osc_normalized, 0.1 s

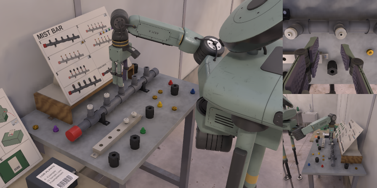R 677 -118 145, 0 0 -100, 0 -100 0, 38. Base. Camera -32 819 798, 46 -71 -53, -84 -55 0

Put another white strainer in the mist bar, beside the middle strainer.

[-0.083, 0.086, -0.046, 0.000, -0.007, 0.000, 0.36, 0.000, 0.000, 0.000]
